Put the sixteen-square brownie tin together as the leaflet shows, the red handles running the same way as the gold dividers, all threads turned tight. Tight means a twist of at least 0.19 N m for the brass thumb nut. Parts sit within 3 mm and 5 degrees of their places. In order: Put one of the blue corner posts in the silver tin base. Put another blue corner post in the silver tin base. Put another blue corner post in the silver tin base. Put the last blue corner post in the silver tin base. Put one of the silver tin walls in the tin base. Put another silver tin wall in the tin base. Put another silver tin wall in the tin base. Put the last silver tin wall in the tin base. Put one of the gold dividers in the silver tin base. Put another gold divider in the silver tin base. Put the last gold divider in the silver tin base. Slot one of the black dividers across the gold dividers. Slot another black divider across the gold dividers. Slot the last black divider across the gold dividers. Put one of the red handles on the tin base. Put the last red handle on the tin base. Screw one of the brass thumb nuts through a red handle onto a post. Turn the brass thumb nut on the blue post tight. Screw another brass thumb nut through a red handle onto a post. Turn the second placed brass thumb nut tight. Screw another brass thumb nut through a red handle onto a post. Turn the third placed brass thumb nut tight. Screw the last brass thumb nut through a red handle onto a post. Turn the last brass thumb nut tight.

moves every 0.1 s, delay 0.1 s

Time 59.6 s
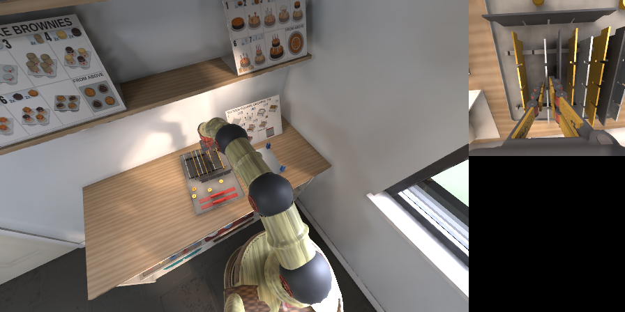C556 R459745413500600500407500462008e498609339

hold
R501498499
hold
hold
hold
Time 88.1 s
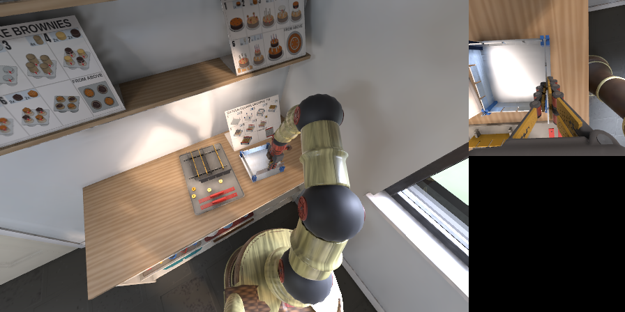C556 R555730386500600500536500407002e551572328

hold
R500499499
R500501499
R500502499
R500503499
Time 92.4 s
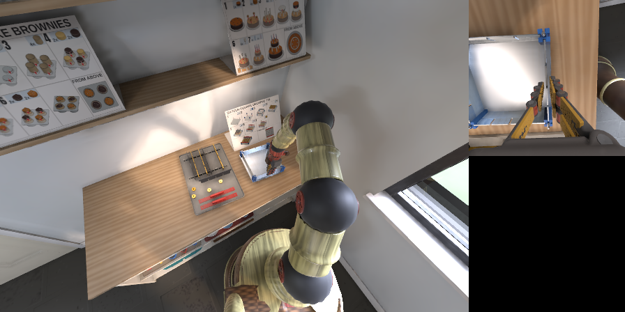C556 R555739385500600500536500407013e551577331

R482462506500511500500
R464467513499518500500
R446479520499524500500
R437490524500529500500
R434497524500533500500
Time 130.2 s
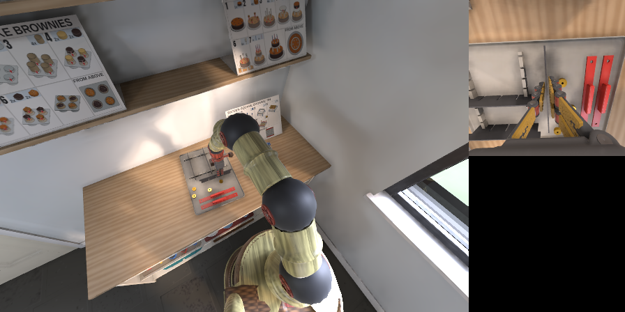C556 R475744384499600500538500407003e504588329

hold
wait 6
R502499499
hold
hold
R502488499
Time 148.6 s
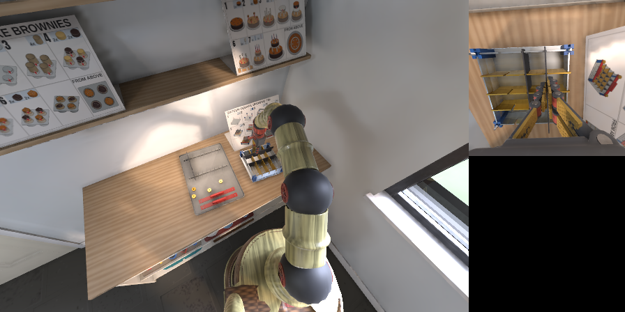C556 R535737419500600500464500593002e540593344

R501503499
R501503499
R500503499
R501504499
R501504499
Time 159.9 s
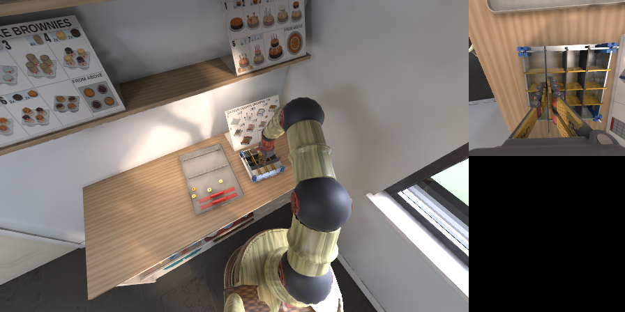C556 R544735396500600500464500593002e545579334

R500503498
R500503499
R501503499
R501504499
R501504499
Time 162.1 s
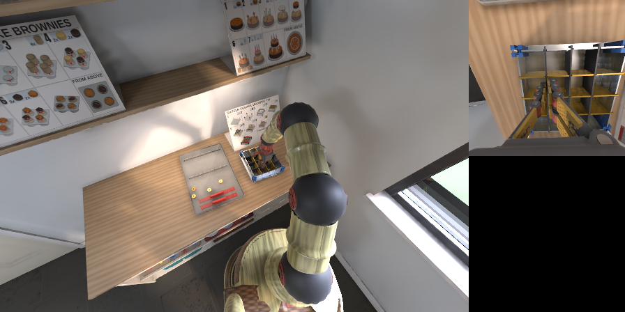C556 R544743396500600500464500593008e545586338

hold
hold
hold
R500488499
R499475498500500500514
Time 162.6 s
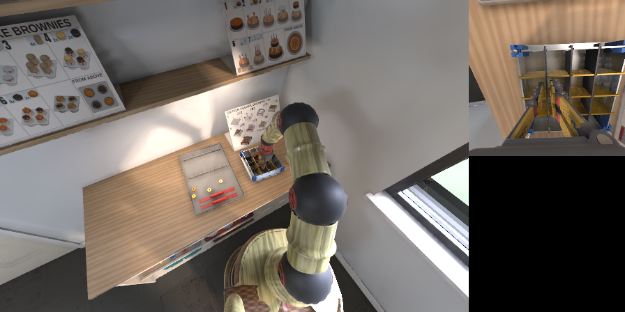C556 R544742396500600500464500593013e545585337

R496461497
R490455491
R471463480
R451478468
R438492461
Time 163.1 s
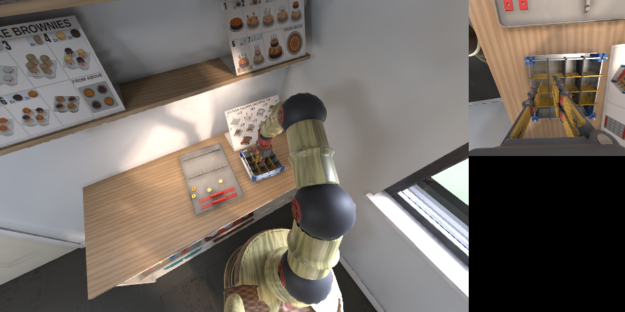C556 R532725389500600500464500593027e537570327

R436497461
R437499460
R438500460
R439499460
R439500459
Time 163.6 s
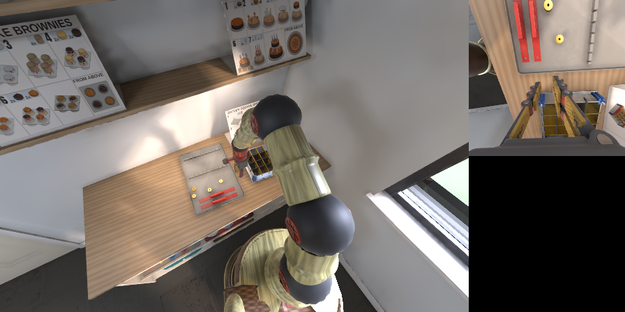C556 R501724369502600500464500593027e519565317

R438502460
R440507461
R452518469
R467527478
R484526488
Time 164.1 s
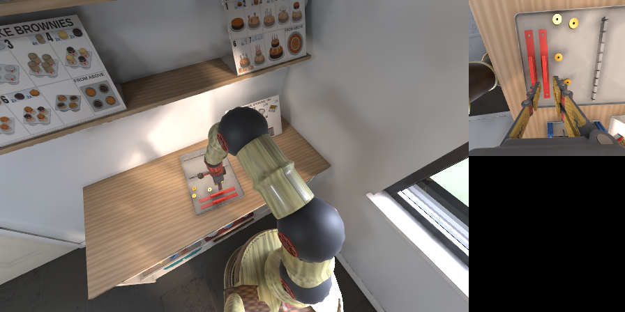C556 R474731353502600500464500593027e503569312

R495519495
R501510498
hold
hold
hold
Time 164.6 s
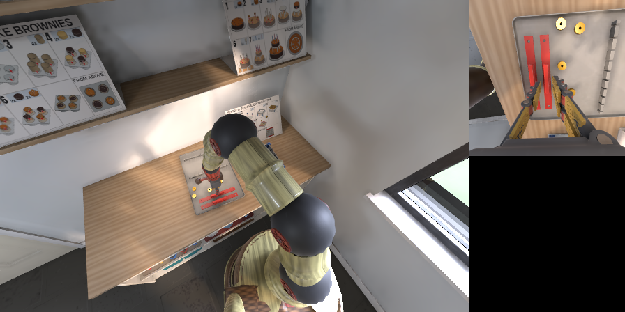C556 R473737351501600500464501593027e500573313

R500508499500499501500
R500518499500498501500
R501524499
R501522500
R502518499
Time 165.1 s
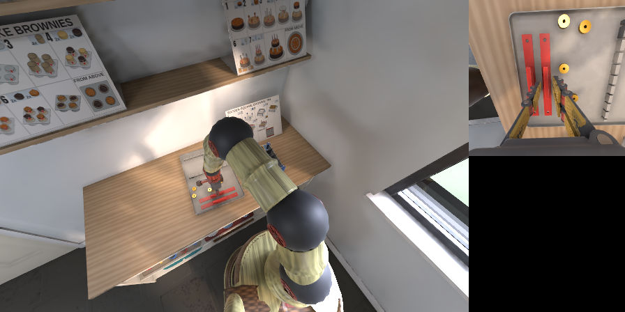C556 R472746352500600499462501593027e498580316

R502513498501500500480
R502506498
hold
hold
hold
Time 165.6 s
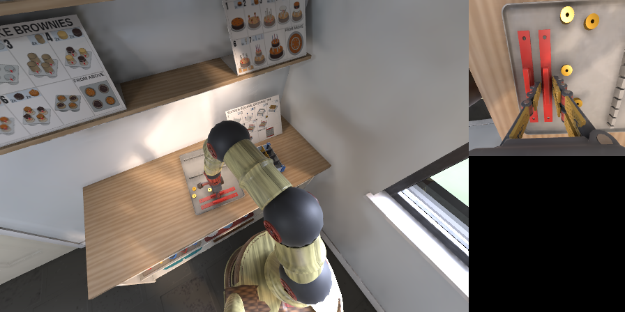C556 R473750351500600500462500593025e497583318

hold
hold
hold
hold
hold
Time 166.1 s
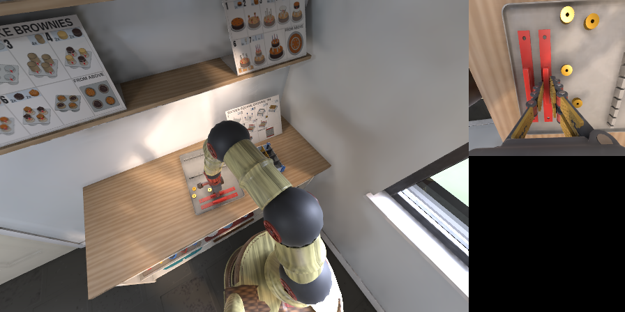C556 R473750351500600500462500593013e497583318

hold
hold
R501487499
R501476499
R500465500
R502461498
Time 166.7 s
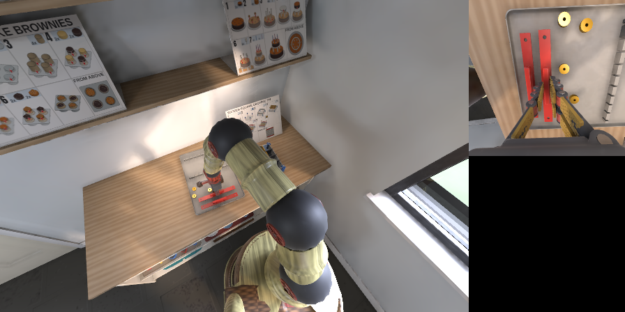C556 R473742351500600500462500593013e499577314

R502457500500497500500
R506458504499493500500
R520466520499483500500
R537476536499472499500
R549487547500462499500
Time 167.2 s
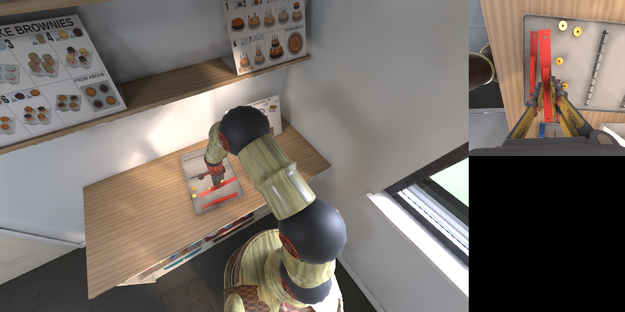C556 R480724360500600500441500581013e509565313

R552493550501455500500
R552497549501452500500
R551497549502451499500
R552500549502451499500
R551502549501454499500
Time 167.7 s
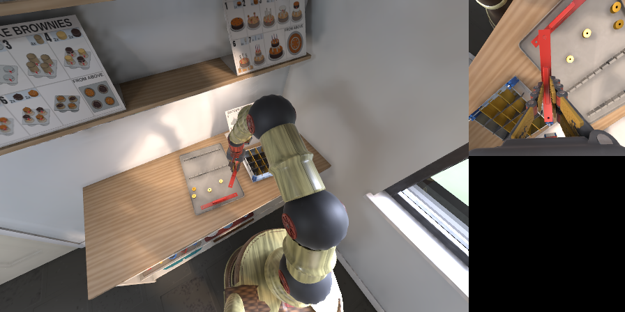C556 R506723385499600500400499510013e524569324

R546507544501462499500
R538513536502472499500
R525516522502482499500
R512514510502490499500
R503507502
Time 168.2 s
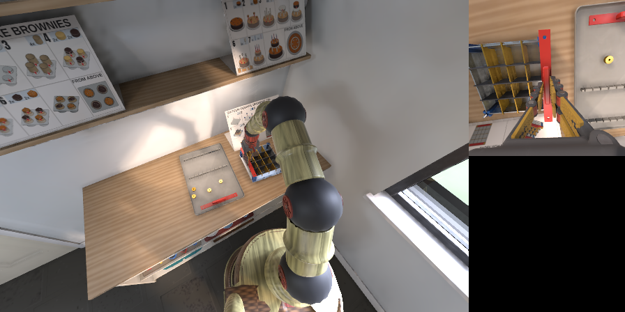C556 R522730400499600501406500465013e532578333

hold
R500498499500500500500
R501499499
hold
R501501499
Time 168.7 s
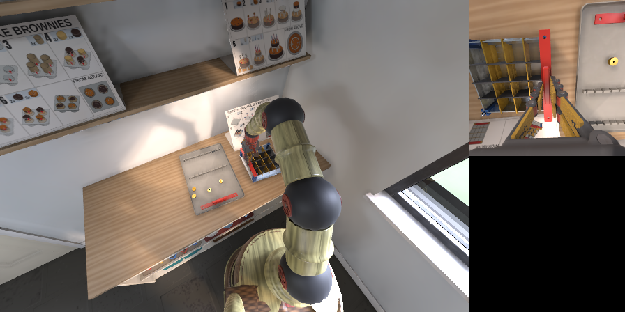C556 R522731401500600501407500464013e532579334

R500502498
R500503497
R501502498
R501503499
R501503500
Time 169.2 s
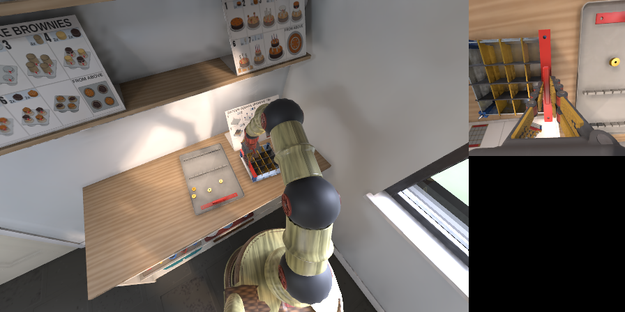C556 R522733400500600501407500464013e532580335

R501503499
R501503499
R501502499
R501502499
R501501500
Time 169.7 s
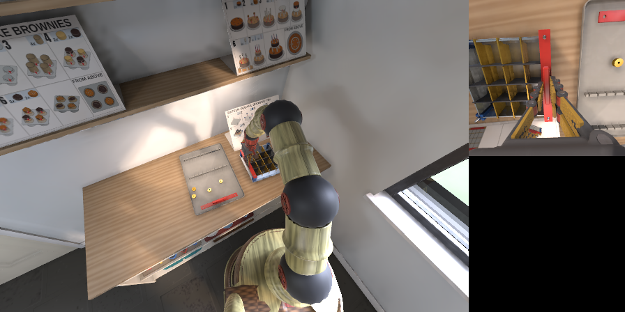C556 R522736400500600501407500464013e532582335

hold
R500499499
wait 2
R501499498
hold
R502500498
hold
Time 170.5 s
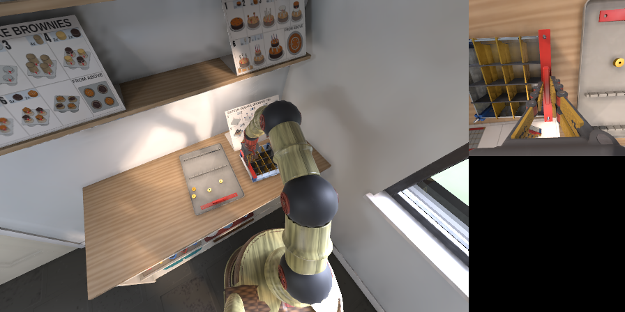C556 R522736400500600501407500464013e532583336

R502500499
R501501500
R501502500
R501498499500500500500
R501498499501500500500
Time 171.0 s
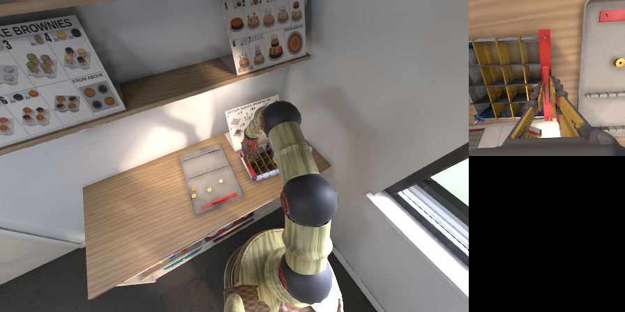C556 R522737401500600500407500464013e532583337

hold
hold
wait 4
R501499500
hold
R500499500
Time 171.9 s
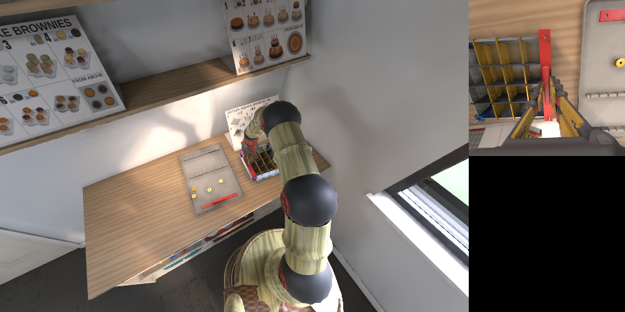C556 R522737401500600501407500464013e532583336

hold
R501498499
R501499499
hold
hold
R501499500
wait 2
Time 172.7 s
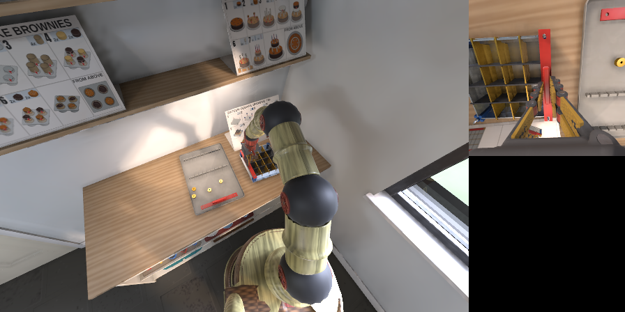C556 R522737401500600501407500464013e532583336

R500500500
R500499499
hold
R501499499
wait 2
R501499499500500500514
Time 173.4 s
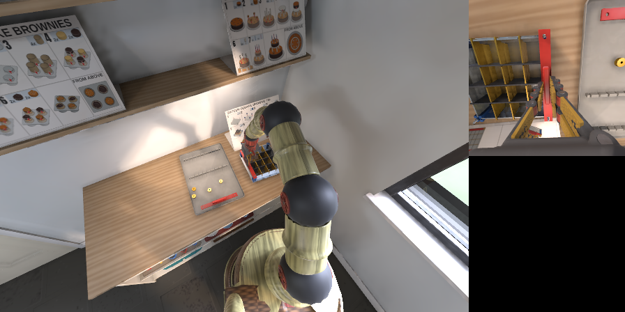C556 R522737401500600502407500464013e532583336

hold
hold
hold
hold
R501498499
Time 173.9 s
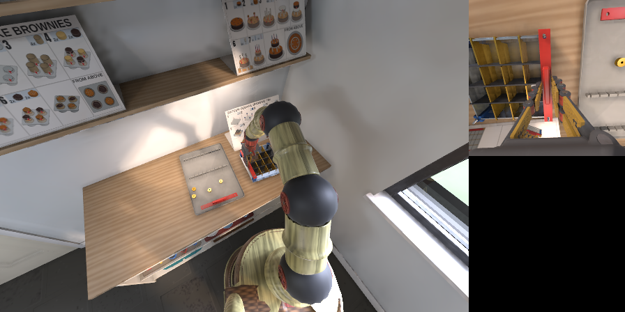C556 R522737401500600501407500464027e532583336

hold
hold
R501488499500502500495
R499477497500506500500
R490469486500513500500
R480470470499521501500
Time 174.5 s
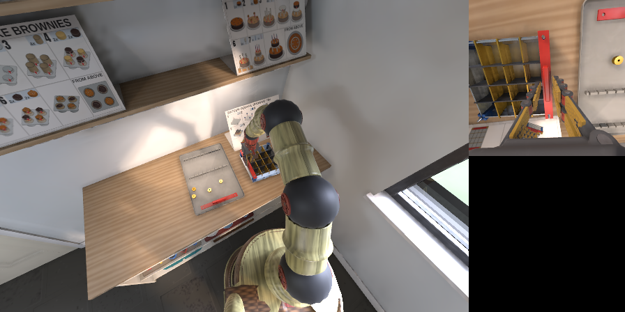C556 R521732400500600502405501470027e531577332

R468478456499529500500
R461488448499535500500
R457497443499540500500
R457499443499542501500
R458500443499543501500
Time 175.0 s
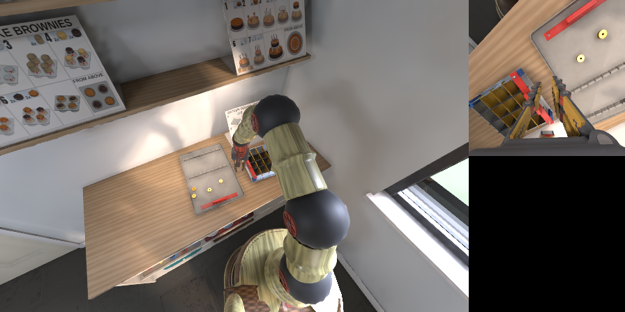C556 R502724376501600502404500528022e520566319

R458500443499542501500
R458502442499540501500
R459506445499537501500
R468517456499530501500
R478526470499522502500
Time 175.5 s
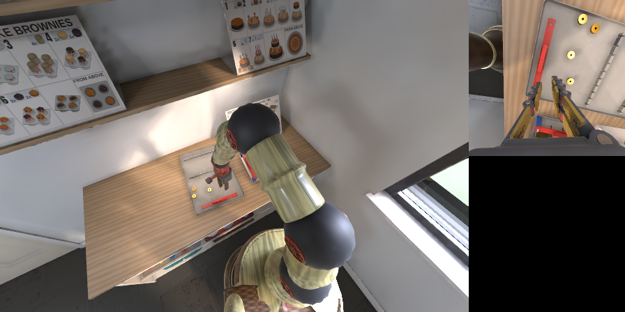C556 R481727348501600501446500584022e505564307

R490526485499513502500
R497519495499507501500
R501509499500503501500
hold
hold
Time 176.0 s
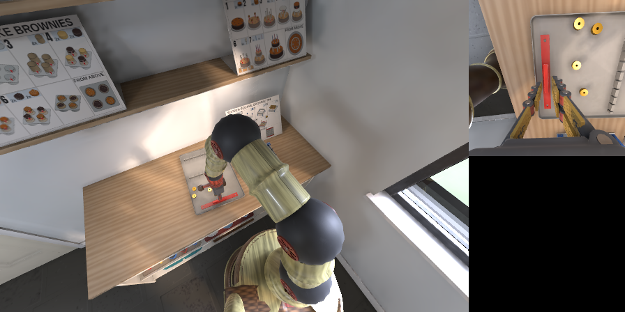C556 R477737342500600500462500592022e501570309

hold
R500509499
R500519500
R501524499
R501522499
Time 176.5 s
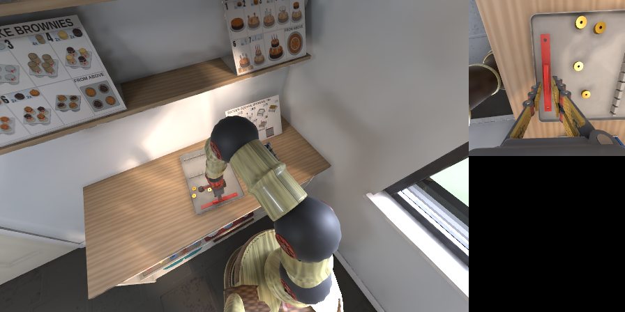C556 R477742342500600500462500592022e499576312

R501518499
R501513498500501500484
R501506499
hold
hold
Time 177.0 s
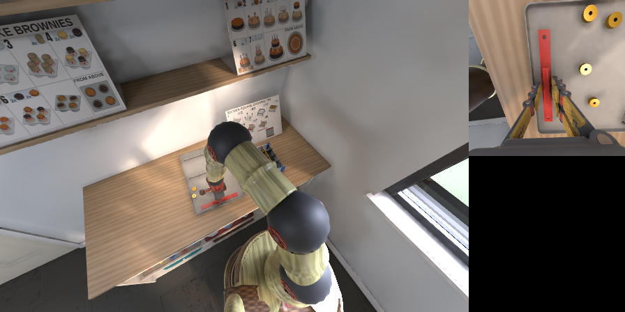C556 R477750342500600500462501593020e497581314

hold
hold
hold
hold
hold
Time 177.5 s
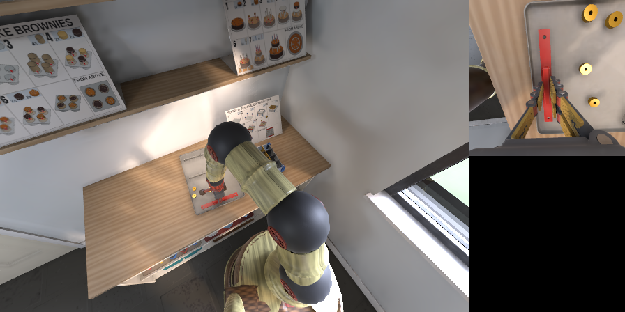C556 R477750342500600500462501593013e497581314

hold
R501488499
R501477499
R501467500
R501463499500499500500
R501460499
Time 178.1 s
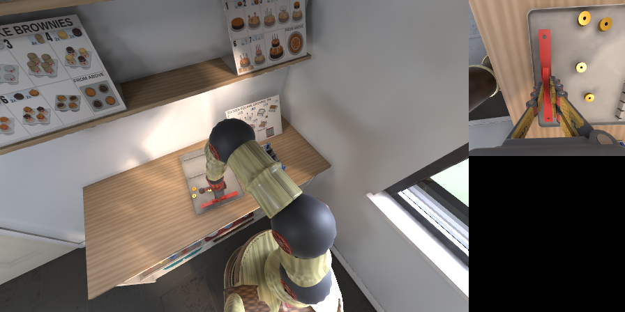C556 R477741342500600500462500593013e501572310

R503460501500498500500
R517466513499493500500
R533472527499487500500
R547483538499483500500
R553491543501480499500
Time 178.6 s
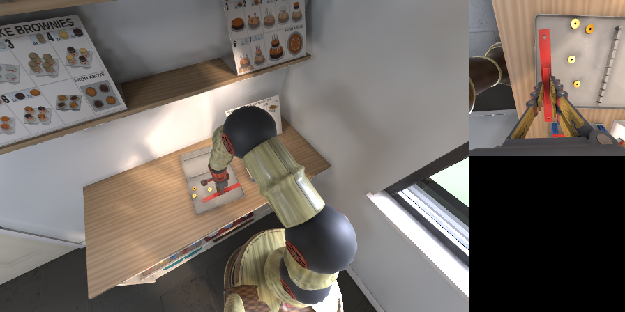C556 R486724350499600500450500587013e513561309

R555497544501477499500
R554497544501474499500
R554498542501472499500
R554498544502471499500
R555499544502471499500
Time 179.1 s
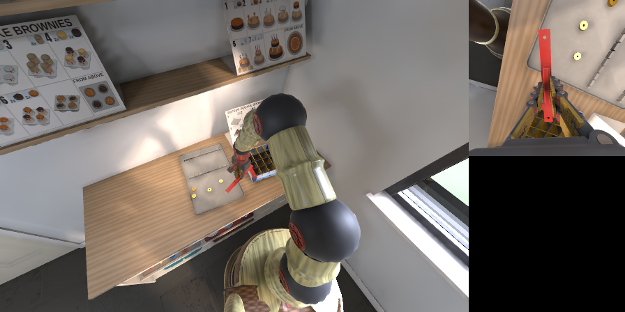C556 R513723372499600499417499556013e529564319

R555499544501470499500
R555498544501470499500
R555498545501471499500
R555498545502472499500
R555499544502474499500
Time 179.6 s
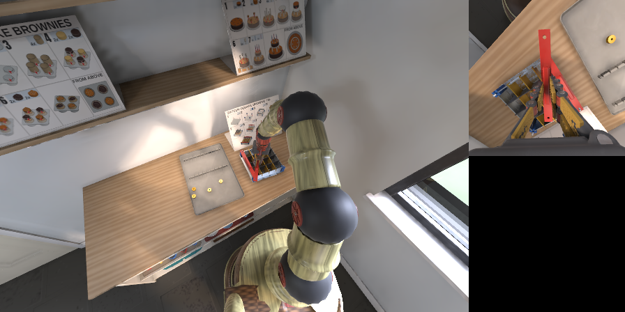C556 R540723395499600500400499507013e545572330

R555500544502476499500
R553503542501478499500
R546509537501482499500
R536514529501487499500
R521516517502492499500
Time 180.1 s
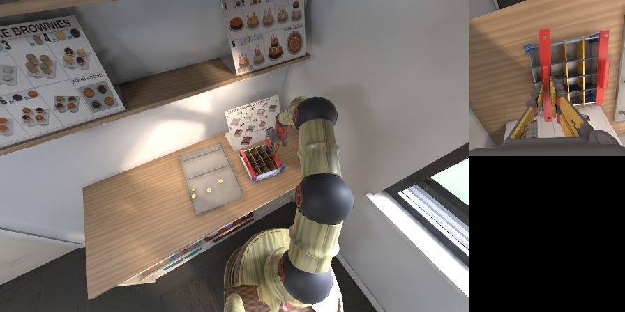C556 R566726416499600500405499469013e558585339

R509513507502496499500
R502506501
hold
hold
hold
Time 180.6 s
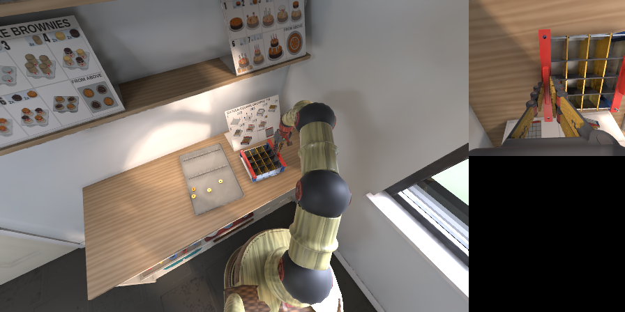C556 R570731419499600501407500464013e559589341

hold
hold
R498498499
R498498499
hold
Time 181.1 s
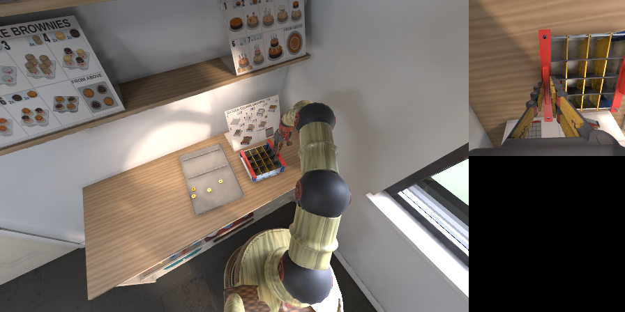C556 R570731419499600501407500464013e559589341

hold
hold
R500500499500499500500
R500502499
R500503498
R500502499
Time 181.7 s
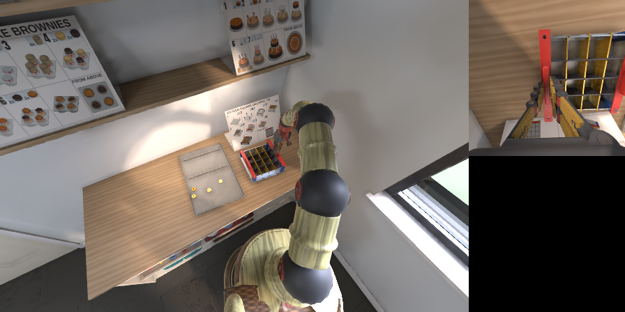C556 R570732419499600501407500463013e559590342

R500502499
R500503499
R499503499
R499504499
R500503499
